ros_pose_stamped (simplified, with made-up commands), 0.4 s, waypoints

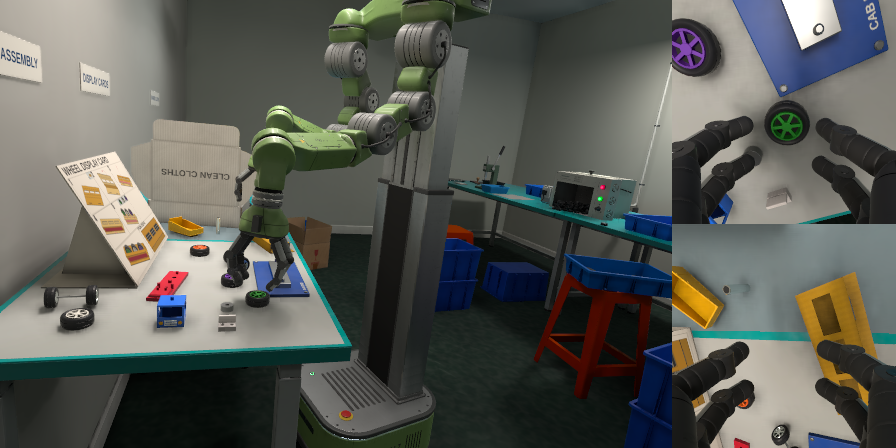R 425 -100 927, 28 -5 -96, -91 30 -29, 56, tips 19 -36 147, 18 35 147, -18 36 147, -18 -35 147. L 556 356 855, 8 2 -100, -75 66 -4, 51, tips 18 34 147, 18 -34 147, -18 -34 147, -18 33 147. Base. Camera 828 1107 1159, -49 -84 -22, -87 49 9
right_pose: {position: {x: 0.4252, y: -0.0997, z: 0.9275}, orientation: {x: -0.584, y: 0.799, z: -0.106, w: 0.100}}
right_gripper: {position: 0.0556}
right_thumb: {thumb_x: 0.0187, thumb_y: -0.0362, thumb_z: 0.1470}
right_index: {index_x: 0.0184, index_y: 0.0354, index_z: 0.1469}
right_middle: {middle_x: -0.0184, middle_y: 0.0356, middle_z: 0.1468}
right_ring: {ring_x: -0.0184, ring_y: -0.0353, ring_z: 0.1468}
left_pose: {position: {x: 0.5561, y: 0.3560, z: 0.8552}, orientation: {x: -0.412, y: 0.910, z: -0.007, w: 0.039}}
left_gripper: {position: 0.0512}
left_thumb: {thumb_x: 0.0184, thumb_y: 0.0336, thumb_z: 0.1467}
left_index: {index_x: 0.0184, index_y: -0.0336, index_z: 0.1466}
left_middle: {middle_x: -0.0184, middle_y: -0.0335, middle_z: 0.1466}
left_ring: {ring_x: -0.0184, ring_y: 0.0335, ring_z: 0.1465}
base: {forward: 0.0000, left: 0.0000, turn_left: 0.000}

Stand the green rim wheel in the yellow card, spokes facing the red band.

right_pose: {position: {x: 0.4249, y: -0.0999, z: 0.9276}, orientation: {x: -0.583, y: 0.799, z: -0.106, w: 0.100}}
right_gripper: {position: 0.0561}
right_thumb: {thumb_x: 0.0187, thumb_y: -0.0360, thumb_z: 0.1470}
right_index: {index_x: 0.0184, index_y: 0.0358, index_z: 0.1469}
right_middle: {middle_x: -0.0184, middle_y: 0.0359, middle_z: 0.1469}
right_ring: {ring_x: -0.0184, ring_y: -0.0357, ring_z: 0.1468}
left_pose: {position: {x: 0.5557, y: 0.3548, z: 0.8479}, orientation: {x: -0.413, y: 0.910, z: -0.005, w: 0.041}}
left_gripper: {position: 0.0514}
left_index: {index_x: 0.0184, index_y: -0.0338, index_z: 0.1467}
left_middle: {middle_x: -0.0184, middle_y: -0.0338, middle_z: 0.1466}
left_ring: {ring_x: -0.0184, ring_y: 0.0337, ring_z: 0.1466}
base: {forward: 0.0001, left: -0.0001, turn_left: 0.000}
